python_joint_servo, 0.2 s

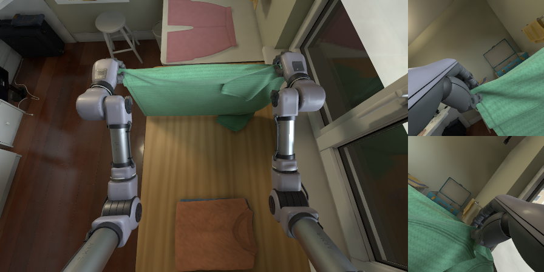R joints 24 4 94 5 -44 0, 697 -295 384, 61 1 -79, 79 0 61, 0, tips 16 45 122, 22 60 126, 5 58 126, -11 52 122, -29 52 109. L joints 23 2 96 1 -45 1, 689 286 384, 60 1 -80, -80 -1 -60, 0, tips 16 -44 122, 22 -60 126, 5 -58 125, -11 -54 122, -29 -54 109. Torso joints 674. Base. Camera 216 -2 921, 36 -1 -93, -4 -100 0
right.servo_j([0.425, 0.077, 1.638, 0.089, -0.763, 0.000])
right.gripper.move(0.000)
right.move_thumb(0.016, 0.045, 0.122)
right.move_index(0.022, 0.060, 0.126)
right.move_middle(0.005, 0.058, 0.126)
right.move_ring(-0.011, 0.052, 0.122)
right.move_little(-0.029, 0.052, 0.109)
left.servo_j([0.405, 0.039, 1.672, 0.019, -0.782, 0.017])
left.gripper.move(0.000)
left.move_thumb(0.016, -0.044, 0.122)
left.move_index(0.022, -0.060, 0.126)
left.move_middle(0.005, -0.058, 0.125)
left.move_ring(-0.011, -0.054, 0.122)
left.move_little(-0.029, -0.054, 0.109)
torso.move(0.674)
base.move(0.000, 0.000, 0.000)

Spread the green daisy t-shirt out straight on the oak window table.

right.servo_j([0.456, 0.071, 1.539, 0.088, -0.704, -0.017])
right.move_thumb(0.019, 0.071, 0.107)
right.move_index(0.020, 0.038, 0.116)
right.move_middle(0.005, 0.047, 0.121)
right.move_ring(-0.011, 0.051, 0.122)
left.servo_j([0.436, 0.037, 1.577, 0.020, -0.727, 0.013])
left.move_thumb(0.019, -0.070, 0.108)
left.move_index(0.020, -0.040, 0.118)
left.move_middle(0.005, -0.048, 0.121)
left.move_ring(-0.011, -0.053, 0.121)
left.move_little(-0.030, -0.054, 0.109)
